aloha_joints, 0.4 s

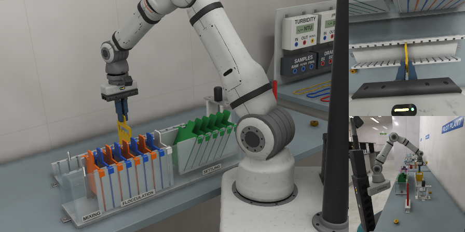R joints 34 26 100 0 54 15, 499 -298 961, -1 0 -100, 76 65 0, 7. Torso joints 461. Base. Camera 138 931 1422, 14 -93 -35, -99 -13 -7
[0.596, 0.459, 1.746, -0.001, 0.943, 0.263, 0.06, 0.461, 0.000, 0.000, 0.000]

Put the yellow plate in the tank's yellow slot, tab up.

[0.596, 0.450, 1.738, 0.000, 0.960, 0.263, 0.00, 0.461, 0.000, 0.000, 0.000]
